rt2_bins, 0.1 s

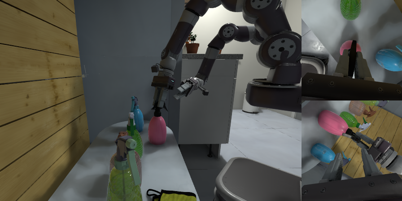R 428 189 661, 8 95 -29, -57 28 77, 45. L 425 348 635, -1 34 -94, 100 -3 -2, 19. Camera 15 823 786, 68 -71 -21, -72 -69 0

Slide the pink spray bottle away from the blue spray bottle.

0 128 128 128 128 128 128 132 133 135 129 127 128 124 255
